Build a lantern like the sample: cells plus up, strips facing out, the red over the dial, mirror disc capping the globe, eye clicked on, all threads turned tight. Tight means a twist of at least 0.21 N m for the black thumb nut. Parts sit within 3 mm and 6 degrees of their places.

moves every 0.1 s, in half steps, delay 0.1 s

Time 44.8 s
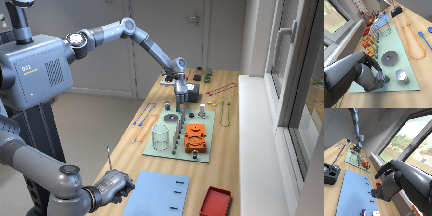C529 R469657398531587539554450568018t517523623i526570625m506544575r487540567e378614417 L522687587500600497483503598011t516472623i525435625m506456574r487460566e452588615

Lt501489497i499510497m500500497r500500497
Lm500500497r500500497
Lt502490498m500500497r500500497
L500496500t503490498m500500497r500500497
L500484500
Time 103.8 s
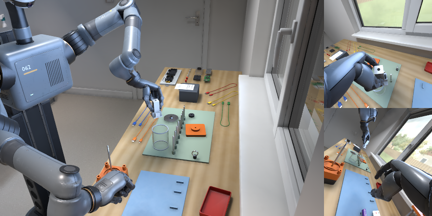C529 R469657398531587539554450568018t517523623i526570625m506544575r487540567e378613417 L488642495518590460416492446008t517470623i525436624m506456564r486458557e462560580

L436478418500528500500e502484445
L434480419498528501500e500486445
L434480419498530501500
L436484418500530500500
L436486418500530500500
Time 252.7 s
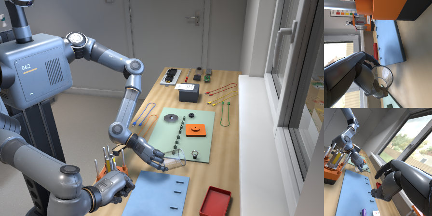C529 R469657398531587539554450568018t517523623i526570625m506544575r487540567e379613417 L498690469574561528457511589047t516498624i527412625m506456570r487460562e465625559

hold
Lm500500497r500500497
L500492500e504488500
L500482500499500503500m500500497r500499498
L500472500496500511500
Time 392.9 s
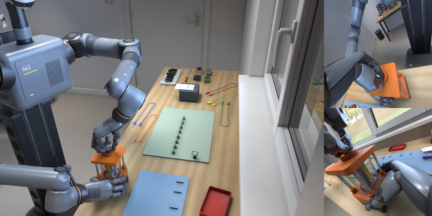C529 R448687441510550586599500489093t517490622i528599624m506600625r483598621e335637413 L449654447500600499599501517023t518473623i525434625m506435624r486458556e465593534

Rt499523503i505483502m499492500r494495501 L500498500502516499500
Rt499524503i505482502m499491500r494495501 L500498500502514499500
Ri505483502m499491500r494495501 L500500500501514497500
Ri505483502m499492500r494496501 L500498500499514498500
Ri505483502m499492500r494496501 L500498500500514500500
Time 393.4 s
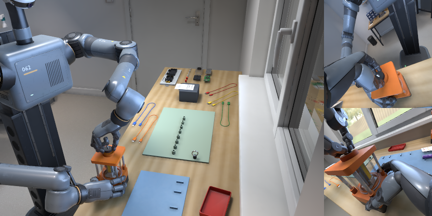C529 R448687441510550586599500489092t517490622i528599625m506600625r483598622e335637413 L449654447500600500600500501023t517473623i525433625m506435624r486458556e463594529

Ri505483502m499492500r494496501 L500500500500516500500
Rt499523503i505483502m499492500r494496500 L500498500502516499500
Ri505483502m499492500r494496500 L500498500502514499500
Ri505484502m499492500r494496500 L500498500500514500500
R500500500500500500500i505484502m499492500r494495501 L500500500500496500500
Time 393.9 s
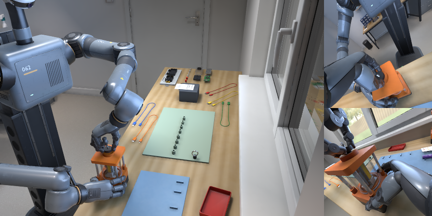C529 R448687441510550586599500489092t517490622i528599625m506600625r483598622e335637413 L449654447500600501599500489023t517473623i525433625m506435624r486458556e461595526

Ri506483502m499492500r494495501
Ri506484502m499492500r494495501
Ri506484502m499492500r494496501
Ri506484502m499492500r494496501
Ri506484502m499492500r494496501 L500500500500504500500t499476492i499515495m500508497
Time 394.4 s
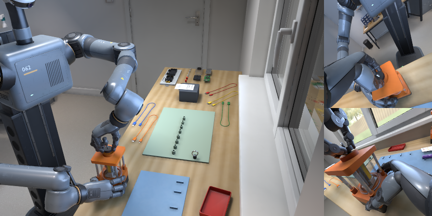C529 R448687441510550586599500488092t517490622i528598625m506600625r483598622e335637413 L449654447500600501600500491023t517473623i525433625m506435624r486458556e461595527

Rt499522503i506484502m499492500r494496500 L500500500500508500500
Ri506484502m499492500r494496500 L500500500500512500500
Ri506485502m499492500r494496500 L500500500500518500500
Ri506485502m499492500r494495501 L500500500500524500500
Ri506485502m499492500r494495501 L500498500500526500500
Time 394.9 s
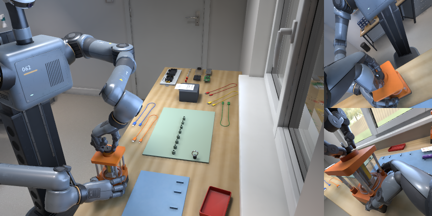C529 R448687441510550586599500488092t517490622i528598625m506600625r483598621e335637413 L449654447500600501598500481023t517473623i525433625m506435624r486458556e460596525

Ri506485502m499492500r494495501 L500498500500526500500
Ri506485502m499492500r494496501 L500498500500524500500
Ri506485502m499492500r494496501 L500498500500524500500
Ri506485502m499492500r494496501 L500498500500526500500e483492479
Ri506485502m499492500r494496500 L500498500499526498500
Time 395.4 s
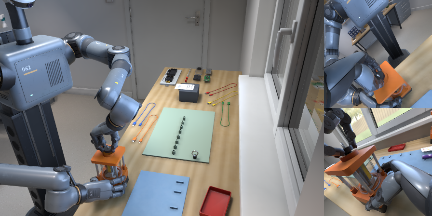C529 R448687441511550586599499488092t517490622i528598625m506600625r483598622e335637413 L449654447500600500592500460023t517473623i525433625m506435624r486458556e456596519

Ri506485502m499492500r494496500 L500498500500524500500
Ri506485502m499492500r494496500 L500498500500522500500i499517495
Ri506485502m499492500r494495501 L501498502500520500500
Ri506485502m499492500r494495501 L501498502502514499500
Ri506485502m499492500r494495501
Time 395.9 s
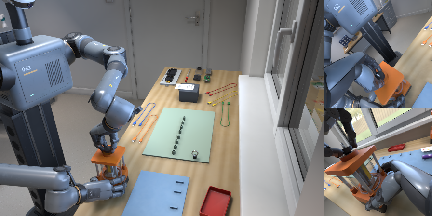C529 R448687441511549586599499488092t517490622i528598625m506600625r483598622e335637413 L449654447500600500583500443023t517473623i525433625m506435624r486458556e452596515

Ri506485502m499492500r494496501 L501498502499504498500
Ri506485502m499492500r494496501
Ri506485502m499492500r494496501 L501498502500502500500
Ri506485502m499492500r494496500 Lt497476492
Ri506485502m498492500r494496500
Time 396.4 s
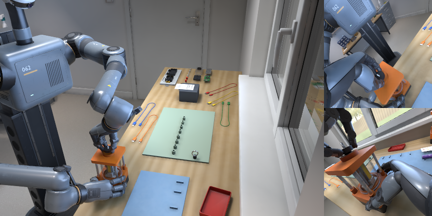C529 R448687441511549586599499488092t517490622i528599625m506600625r483598622e335637413 L449654447500600500582500443023t517473623i525433625m506435624r486458556e452596515

Ri506485502m498492500r494496500 Lt498485496i499510497m500505498
Ri506485502m498492500r494495501 Lt500498500i500502500m500501500
Ri506485502m498492500r494495501 Lt500501500i500499500m500499500
Ri506485502m498492500r494495501 Lt500501500i500499500m500498500
Ri506485502m498492500r494496501 L501500502t499501500i500498500m500498500
Ri506485502m498492500r494496501 Lt499502500i500498500m500498500
Ri506485502m498492500r494496501 Lt499504500i500496500m500495500r500501503
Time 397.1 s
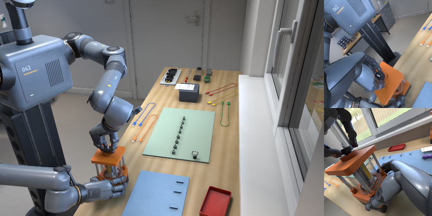C529 R448687441511550586599499488092t517490622i528598625m506600625r483598622e335637413 L449654447500600500581500442028t518476624i526430625m506432624r486458556e452596515

Ri506485502m498492500r494496500 Lt499504500m500494500r500502506
Ri506485502m498492500r494496500 Lt500502500m500496500r500503507
Ri506485502m498492500r494496500 Li500500499m500499500r500501506
Ri506485502m498492500r494495501 Lr500500504
Ri506485502m498492500r494495501 Lr500499503
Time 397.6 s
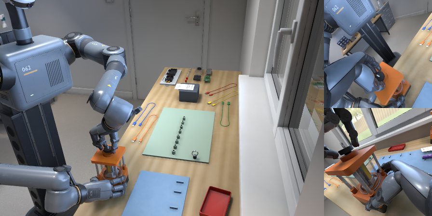C529 R448687441511550586599499488092t517490622i528599625m506600625r483598621e335637413 L449654447500600500581500442036t517479624i526427625m506427624r487460564e452596515

Ri506485502m498492500r494495501 Lr500500502
Ri506485502m498492500r494496501
Ri506485502m498492500r494496501
Ri506485502m498492500r494496501 L500494500
Ri506485502m498492500r494496500 L500482500
Ri506485502m498492500r494496500 L504468500500498500500t500496500i500503500m500504500
Ri506485502m498492500r494496500 L513456505500492500500t500495500i500504500
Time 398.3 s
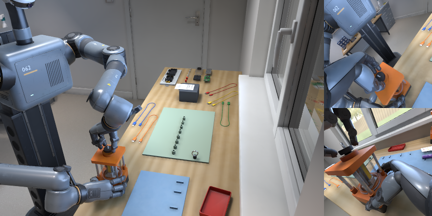C529 R448687441511550586599499488092t517490622i528598625m506600625r483598622e335637413 L449652447501600500581500442035t517479624i526428624m506427624r487460567e452595515

Ri506485502m498492500r494495501 L530458512500478500500m500504500
Ri506485502m498492500r494495501 L557480526500458500500t500496500i500504500m500504500e537484544
Ri506485502m498492500r494495501 L579506535500444500500t500499500i500501500m500501500
Ri506485502m498492500r494495501 L587518538500438500500t500495499i500502500m500502500r500500499
Ri506485502m498492500r494496501 L587522538498436501500t499500500i500500501r500500501
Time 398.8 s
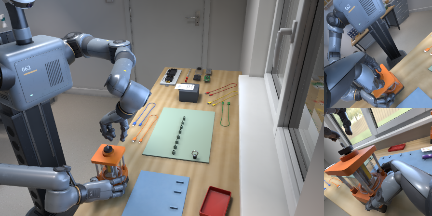C529 R448687441511550586599499488092t517490622i528599625m506600625r483598622e335637413 L460645452501600501594499467024t517473624i525433624m506433624r487460567e459591524

Ri506485502m498492500r494496501 L586524536498436501500t500497500i500501500r500499500e535508568
Ri506485502m498492500r494496501 L587526538500438500500t501490498i500505499m500505499r500500498e528506562
Ri506485502m498492500r494496500 L587528538500438500500t501500500i500502500m500500501r500500499e524508559
Ri506485502m498492500r494497500 L586530536500436500500t500502500m500500501r500500501e522510558
Ri506485502m498492500r494496500 L586532536500438500500e518510556
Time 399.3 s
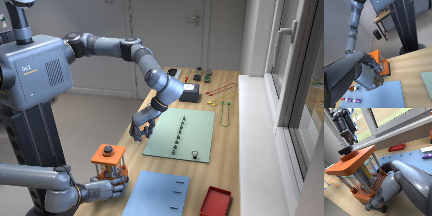C529 R448687441511550586599499488092t517490622i528599625m506600625r483598622e335637413 L483652462500600501597500525014t518466622i525436624m506436624r487460565e468594541

Ri506485502m498492500r494495501 L585534539499438498500r500500501e514512556
Ri506485502m498492500r494495501 L587536538499436498500e511508550
Ri506485502m498492500r494495501 L586536536499438498500
Ri506485502m498492500r494496501 L586540536499438498500
Ri506485502m498492500r494496501 L585546537499438498500
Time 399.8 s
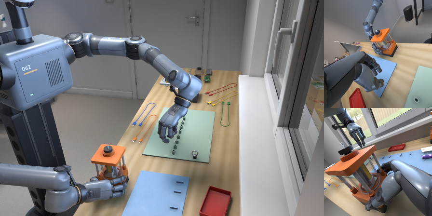C529 R448687441511550586599499488092t517490622i528598625m506600625r483598622e335636414 L507661472500600501566500575020t517471623i525435625m506435625r487460567e471597554

Ri506485502m498492500r494496501 L585550537499438498500
Ri506485502m498492500r494496500 L581552534499440498500
Ri506485502m498492500r494496500 L575558530499446498500e499520503
Ri506485502m498492500r494496500 L558558523499458498500
Ri506485502m498492500r494495501 L535546512501474497500
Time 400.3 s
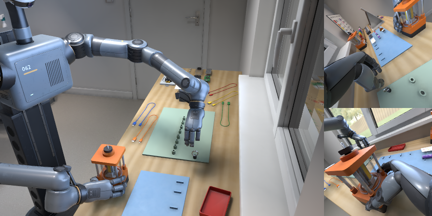C529 R448687441511550586599499488092t517490622i528599625m506600625r483598622e335637413 L531676482499600500512500599020t517471623i525435625m506435625r487460567e471604558

Ri506485502m498492500r494495501 L515530504501488497500
Ri506485502m498492500r494495501 L504516500
Ri506485502m498492500r494496501
Ri506485502m498492500r494496501
Ri506485502m498492500r494496501
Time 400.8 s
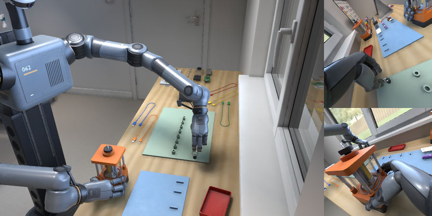C529 R448687441511550586599499488092t517490622i528599625m506600625r483598622e335637413 L534682483500600500504500600020t517471623i525435625m506435625r487460567e471606557

Ri506485502m498492500r494496500
Ri506485502m498492500r494496500
Ri506485502m498492500r494496500
Ri506485502m498492500r494495501
Ri506485502m498492500r494495501
Ri506485502m498492500r494495501 L500502500
Ri506485502m498492500r494496501 L500504500
Ri506485502m498492500r494496501 L500506500
Ri506485502m498492500r494496501 L500508500
Ri506485502m498492500r494496500 L500510500
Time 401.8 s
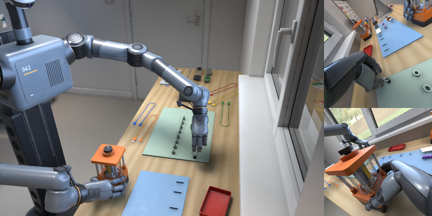C529 R448687441511550586599499488092t517490622i528599625m506600625r483598622e335637413 L534682483500600500504500600020t517471623i525435625m506435625r487460567e471606557

Ri506485502m498492500r494496500 L500510500
Ri506485502m498492500r494496500 L497510499
Ri506485502m498492500r494495501 L497512499
Ri506485502m498492500r494495501 L498512501
Ri506485502m498492500r494495501 L500510500
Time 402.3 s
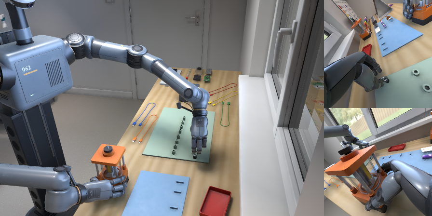C529 R448687441511550586599499488092t517490622i528599625m506600625r483598621e335637413 L534685483500600500504500600020t517471623i525435625m506435625r487460567e470608556

Ri506485502m498492500r494496501 L500510500
Ri506485502m498492500r494496501 L500510500
Ri506485502m498492500r494496501 L500512500
Ri506485502m498492500r494496501 L500512500
Ri506485502m498492500r494496500 L500512500
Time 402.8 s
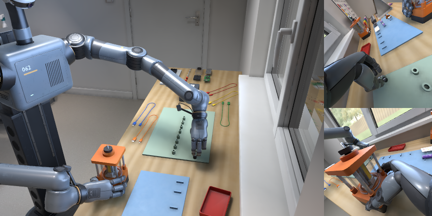C529 R448687441511550586599499488092t517490622i528598625m506600625r483598622e335637413 L534688483500600500504500600020t517471623i525435625m506435625r487460567e470610555

Ri506485502m498492500r494496500 L500510500
Ri506485502m498492500r494496500 L500510500
Ri506485502m498492500r494495501 L500512500
Ri506485502m498492500r494495501 L500512500
Ri506485502m498492500r494495501 L499512498
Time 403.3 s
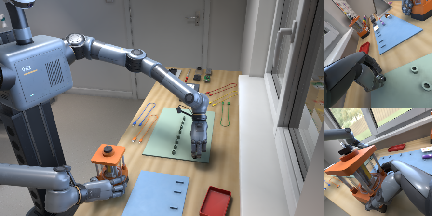C529 R448687441511550586599499488092t517490622i528599625m506600625r483598621e335637413 L534691483500600500504500600020t517471623i525435625m506435625r487460567e469612553

Ri506485502m498492500r494496501 L502510499
Ri506485502m498492500r494496501 L502510499
Ri506485502m498492500r494496501 L500510500
Ri506485502m498492500r494496500 L500512500
Ri506485502m498492500r494496500 L500510500
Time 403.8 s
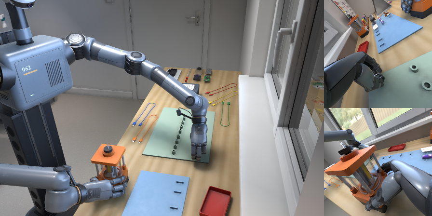C529 R448687441511550586599499488092t517490622i528599625m506600625r483598622e335637413 L533694483500600500504500600020t517471623i525435625m506435625r487460567e468614551

Ri506485502m498492500r494496500 L500508500
Ri506485502m498492500r494495501 L500506500
Ri506485502m498492500r494495501 L500506500
Ri506485502m498492500r494495501 L500508500
R500500500500500500500i506485502m498492500r494495501 L500500500m500499500
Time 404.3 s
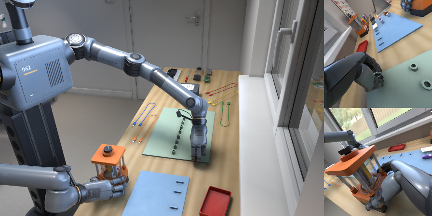C529 R448687441511550586599499488092t517490622i528599625m506600625r483598622e335637413 L533696483500600500504500600020t517472623i525435625m506435624r487460567e467615549

Ri506485502m498492500r494495501 Lt500500501
Ri506485502m498492500r494496501
Ri506485502m498492500r494496501
Ri506485502m498492500r494496501
Ri506485502m498492500r494496500
Ri506485502m498492500r494496500 Lt500494500i499506500m500505500
Ri506486502m498492500r494496500
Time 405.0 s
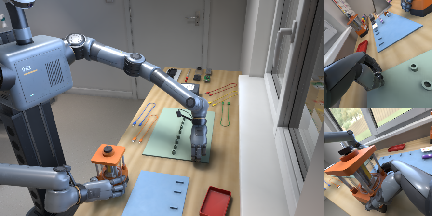C529 R448687441511549586599499488092t517490622i528598625m506600625r483598622e335637413 L533695483500600500504500600020t517471624i525435625m506435624r487460567e468615550

Ri506486502m498492500r494495501 Lt500493500i499506500m500505500
Ri506485502m498492500r494495501 Lt500492499i499506499m500505500
Ri506485502m498492500r494495501 Lt500497499i500502499m500505500
Ri506486502m498492500r494495501 Lm500505500
Ri506486502m498492500r494496501 Lm500505500
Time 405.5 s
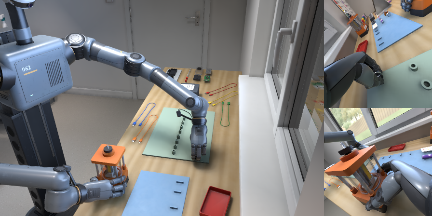C529 R448687441511549586599500488092t517491622i528598625m506600625r483598622e335637413 L534695483500600500504500600010t517468625i525441625m506442625r487460567e468615550

Ri506486502m498492500r494496501 Lt500496499m500501500
Rt500521503i506486502m498492500r494496501 Lt500490497i500503499m500501498r500500499
Ri506486502m498492500r494496501 Lt501485495i500506498m500503497r500500497
Ri506486502m498492500r494496500 Lt502482495i499508498m500506497
Ri506486502m498492500r494496500 Lr500500497
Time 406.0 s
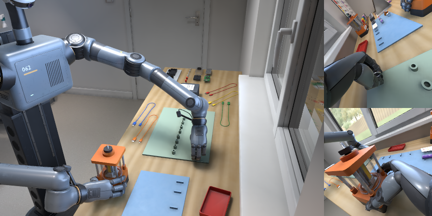C529 R448687441511549586599500488092t517490622i528598625m506600625r483598622e335637413 L533696483500600500504500600008t516466624i525441624m506444624r487460566e468615550

Ri506486502m498492500r494496500 Lt502485496r500500497
Ri506486502m498492500r494495501 Li499508497m500506497r500500497
Ri506486502m498492500r494495501 Lr500500497
Ri506486502m498492500r494495501
Ri506486502m498492500r494496501 Lt503485495r500499497
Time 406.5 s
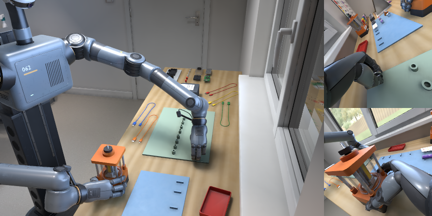C529 R448687441511549586599500488092t517490622i528598625m506600625r483598622e335637413 L533695483500600500504500600006t516466624i525441625m506445624r487460561e468615550

Ri506486502m498492500r494496501 L500494500
Ri506486502m498492500r494496501 L500482500
Ri506486502m498492500r494496500 L497462499498502501500r500499498
Ri506486502m498492500r494496500 L488440494498506501500
Rt501521503i506486502m498492500r494496500 L472426489500516500500
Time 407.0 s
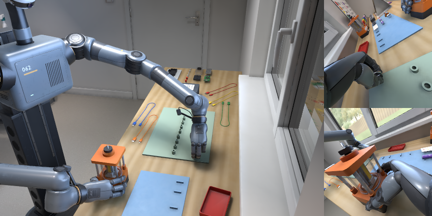C529 R448687441511549586599499488092t517490622i528598625m506600625r483598622e335637413 L533692483500600500504500600006t517465624i525441625m506445624r487458558e469612553

Ri506486502m498492500r494495501 L453420481501528502500
Ri506486502m498492500r494495501 L439422474501536502500e509456518
Ri506486502m498492500r494495501 L430426470500542500500e505456511
Ri505486502m498492500r494496501 L424432468501546502500
Ri505486502m498492500r494496501 L421436465501548502500
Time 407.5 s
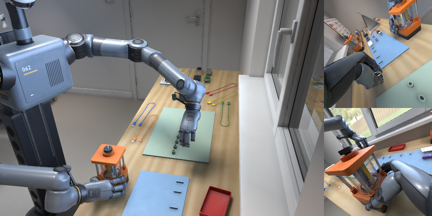C529 R448687441511549586599499488092t517490622i528598625m506600625r483598622e335637413 L520671478501600500530500595006t517465624i525441625m506445624r487458557e472601561

Ri505486502m498492500r494496501 L418442464499550503500
Ri505486502m498492500r494496500 L417446462499552503500
Ri505486502m498492500r494496500 L415450461501552502500e499480465
Ri505486502m498492500r494496500 L412450460501552502500e498480459
Ri505486502m498492500r494495501 L409454460501554502500e493480453
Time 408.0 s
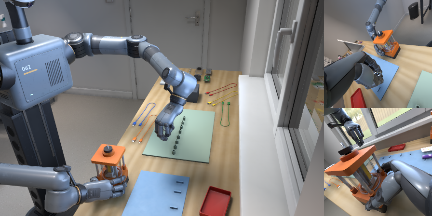C529 R448687441511549586599499488092t517490622i528598625m506600625r483598622e335637413 L499656468500600500569500572006t517465624i525441625m506445624r487458557e472595557

Ri505486502m498492500r494495501 L409458460501554502500
Ri505486502m498492500r494495501 L409460460500554500500
Rt500521503i505486502m498492500r494496501 L409464460501556502500
Ri505486502m498492500r494496501 L407470460501556502500
Ri505486502m498492500r494496501 L405474460501556502500e472488429
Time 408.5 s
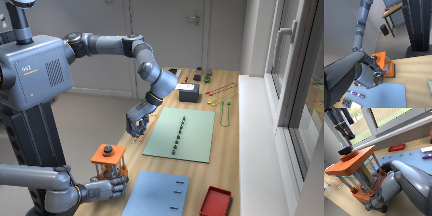C529 R448687441511549586599499488092t517491622i528598625m506600625r483598622e335637413 L474645458500600500596500529006t517465624i525441625m506445624r487458557e469592543

Ri505486502m498492500r494496500 L407484460500554500500
Ri505486502m498492500r494496500 L413498462500552500500
Ri505486502m498492500r494496500 L432512471500540500500
Ri505486502m498492500r494495501 L461522483501524502500
Rt499521503i505486502m498492500r494495501 L486522494500510500500
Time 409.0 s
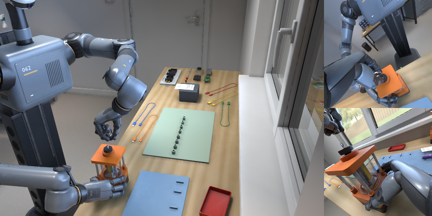C529 R448687441511549586599499488092t517491622i528598625m506600625r483598621e335637413 L451643448500600500598500482006t517465624i525441625m506445624r487458557e461591526

Ri505486502m498492500r494495501 L497512499
Ri505486502m498492500r494496501
Ri505486502m498492500r494496501
Ri505486502m498492500r494496501 Li499510496m500505498r500499500
Ri505486502m498492500r494496501
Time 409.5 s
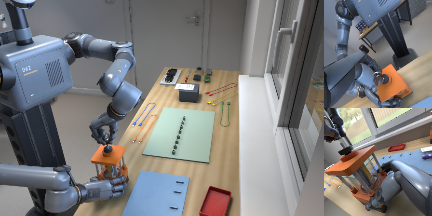C529 R448687441511549586599499488092t517491622i528598625m506600625r483598622e335637413 L449646447500600500597500478006t517465624i525441625m506445624r487458557e459593524

Ri505486502m498492500r494496500
Ri505486502m498492500r494496500
Ri505486502m498492500r494496500
Ri505486502m498492500r494495501
Ri505486502m498492500r494495501
Ri505486502m498492500r494495501
Ri505486502m498492500r494496501 L498500501
Ri505486502m498492500r494496501
Ri505486502m498492500r494496501
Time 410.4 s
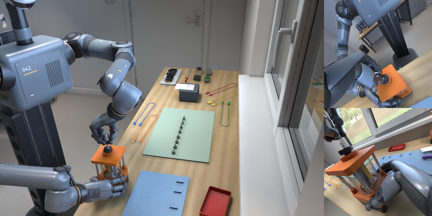C529 R448687441511549586599499488092t517491622i528598625m506600625r483598622e335637413 L449646447500600500597500478006t517465624i525441624m506445624r486457556e459593524

Ri505486502m498492500r494496501
Ri505486502m498492500r494496500
Ri505486502m498492500r494496500 L498498501498502501500
Ri505486502m498492500r494496500 L496500502497502499500
Ri505486502m498492500r494495501 L498504501
Ri505486502m498492500r494495501 L497508499
Ri505486502m498492500r494495501 L499510498
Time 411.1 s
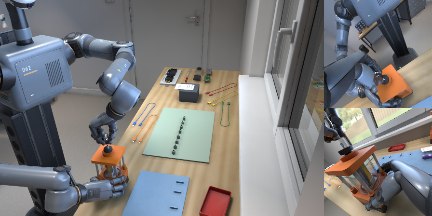C529 R448687441511549586599499488092t517491622i528598625m506600625r483598621e335637413 L449646447501600499597499477006t517465624i525441624m506445624r486457556e460593525

Ri505486502m498492500r494496501 L500512500
Ri505486502m498492500r494496501 L500510500
Ri505486502m498492500r494496501 L500510500
Ri505486502m498492500r494496501 L500512500
Ri505486502m498492500r494496500 L500498500
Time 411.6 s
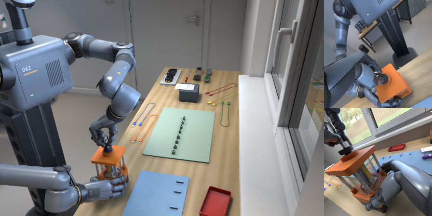C529 R448687441511549586599499488092t517491622i528598625m506600625r483598622e335637413 L448648447501600499597499477006t517465624i525441624m506445624r486457556e460594524

Ri505486502m498492500r494496500
Ri505486502m498492500r494496500
R500500500i505486502m498492500r494495501
Ri505486502m498492500r494495501
Ri505486502m498492500r494495501
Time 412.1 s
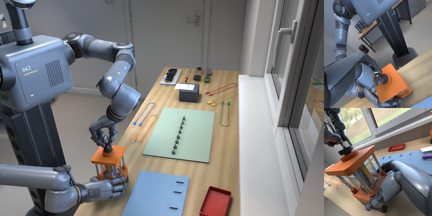C529 R448687441511549586599500488092t517491622i528598625m506600625r483598621e335637413 L448648447501600499597499477006t517465624i525441624m506445624r486457556e460594525

Ri505486502m498492500r494496501
Ri505486502m498492500r494496501 L500502500
Ri505486502m498492500r494496501 L500504500
Ri505486502m498492500r494496501
Ri505486502m498492500r494496500 L501504502
Ri505486502m497492500r494496500
